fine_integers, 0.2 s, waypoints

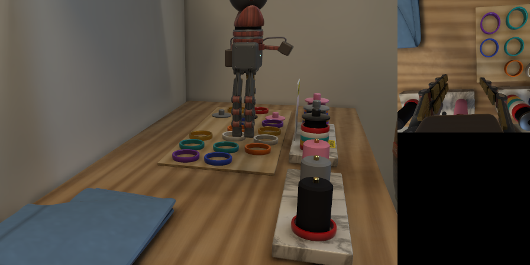R 560 143 139, -1 1 -100, -10 -100 -1, 84. Base. Camera 506 1030 372, 17 -95 -27, -98 -18 -1
56009,14262,13909,-31238,1543,165,8410,0,0,0

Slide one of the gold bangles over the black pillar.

58906,8633,12522,-31327,1562,42,8412,7,-15,-1
